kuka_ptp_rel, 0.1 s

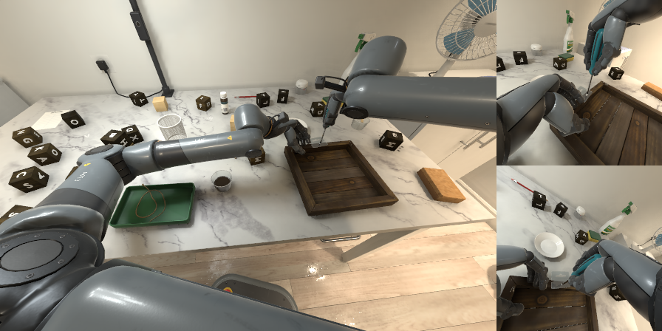R joints 104 71 -96 117 71 -65 79, 611 -134 134, -1 -1 -100, 100 -7 0, 2, tips 24 35 122, 25 62 126, 6 46 118, -14 43 56. L joints 52 49 -57 116 50 -40 83, 561 -73 65, -14 -71 -69, -98 22 -3, 34, tips 17 -22 124, 26 -72 125, 6 -72 124, -15 -72 121. Torso joints 440. Base. Head 13 50. Camera 123 17 441, 63 14 -76, 22 -98 0

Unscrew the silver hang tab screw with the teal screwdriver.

R: PTP_REL {A1 -1.51, A2 1.27, A3 1.75, A4 -1.71, A5 6.80, A6 5.07, A7 -15.90}
R: GRIP(0.6)
L: PTP_REL {A1 0.02, A2 -0.03, A3 -0.02, A4 -0.05, A5 0.01, A6 0.00, A7 -0.01}
L: GRIP(34.5)
